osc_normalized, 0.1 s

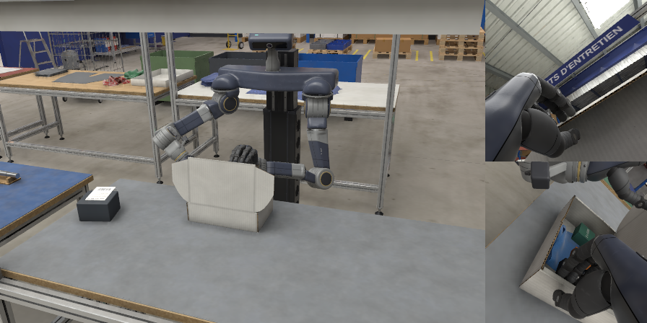R 509 -131 76, 0 14 -99, -1 99 14, 16, tips 15 30 124, 21 62 126, 3 62 125, -13 61 122, -28 92 108. L 570 27 217, 100 1 -6, -6 0 -100, 17, tips 15 -30 124, 21 -61 126, 5 -62 127, -14 -59 124, -27 -57 109. Base. Camera 1872 579 793, -86 -34 -37, -36 93 -3

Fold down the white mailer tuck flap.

[-0.001, -0.003, 0.043, 0.000, 0.000, 0.000, 0.23, 0.000, 0.011, 0.005, 0.000, 0.000, 0.000, 0.000, 0.000, 0.000, 0.000, 0.000, 0.000, 0.000, 0.000, 0.000, -0.017, 0.002, 0.012, 0.000, 0.000, 0.000, 0.12, 0.000, -0.017, -0.001, -0.006, -0.033, -0.003, 0.001, 0.005, -0.017, -0.006, 0.005, -0.015, -0.009, 0.000, 0.006, 0.000, 0.000, 0.000]
